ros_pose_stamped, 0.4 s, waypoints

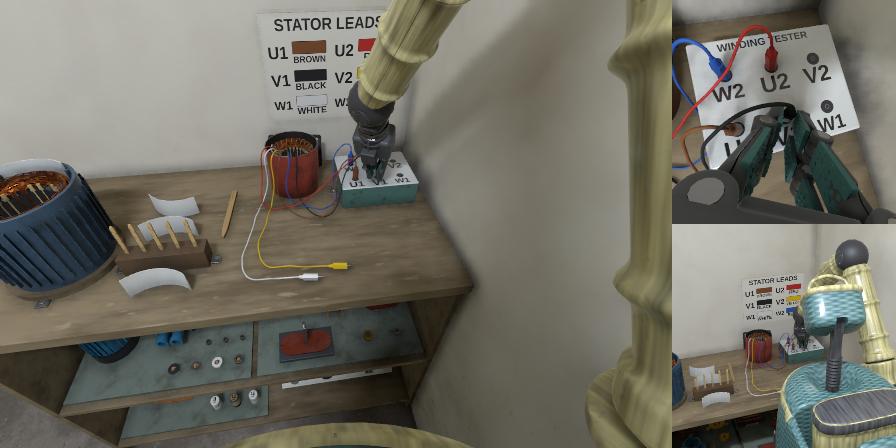R 789 -189 107, 40 -21 -89, -47 -88 0, 13. Camera 132 -10 547, 73 -9 -68, -12 -99 0
pose: {position: {x: 0.7894, y: -0.1891, z: 0.1066}, orientation: {x: 0.943, y: -0.237, z: 0.226, w: 0.054}}
gripper: {position: 0.0135}

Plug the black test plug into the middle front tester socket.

pose: {position: {x: 0.7893, y: -0.1889, z: 0.0885}, orientation: {x: 0.944, y: -0.238, z: 0.224, w: 0.055}}
gripper: {position: 0.0000}
